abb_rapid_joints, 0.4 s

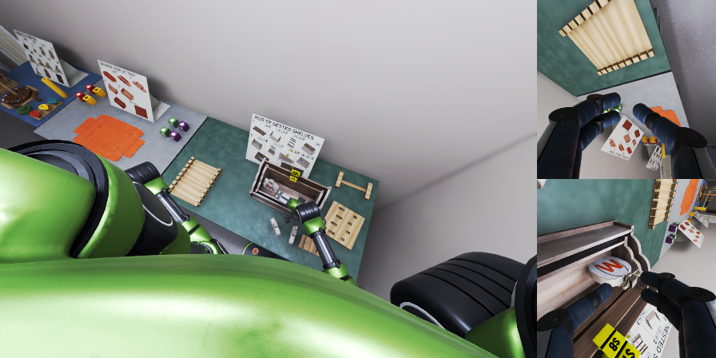R joints -31 -20 107 -4 -65 -37, 393 17 178, 47 69 -55, 2 61 79, 32, tips 0 -25 145, 12 24 146, -12 24 147. L joints 55 -12 126 -29 -80 -92, 301 573 317, 45 30 -84, -68 73 -11, 14, tips 0 16 145, 12 -16 147, -12 -15 147. Torso joints 838. Base. Camera 91 14 1021, 41 9 -91, 21 -98 0
T_ROB_R: MoveAbsJ [-31.1,-20.3,106.9,-3.9,-64.9,-36.8], vmax, fine, tool0;
T_ROB_R: g_MoveTo 31.6;
T_ROB_R: Set_thumb [0.0,-24.7,145.2];
T_ROB_R: Set_index [11.5,24.1,146.4];
T_ROB_R: Set_middle [-11.5,23.8,146.7];
T_ROB_L: MoveAbsJ [54.5,-11.8,126.4,-28.7,-80.1,-92.0], vmax, fine, tool0;
T_ROB_L: g_MoveTo 14.1;
T_ROB_L: Set_thumb [0.0,16.1,145.4];
T_ROB_L: Set_index [11.5,-15.5,146.8];
T_ROB_L: Set_middle [-11.5,-14.6,146.6];
Set_torso [837.7];
Set_base [0.0,0.0,0.0];

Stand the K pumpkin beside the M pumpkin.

T_ROB_R: MoveAbsJ [-38.4,-28.0,109.8,1.8,-60.7,6.9], vmax, fine, tool0;
T_ROB_R: g_MoveTo 31.4;
T_ROB_R: Set_thumb [0.0,-24.8,145.1];
T_ROB_R: Set_index [11.5,24.4,146.4];
T_ROB_L: g_MoveTo 14.5;
T_ROB_L: Set_thumb [0.0,15.8,145.4];
T_ROB_L: Set_middle [-11.5,-14.9,147.1];
Set_base [-0.1,0.1,0.0];
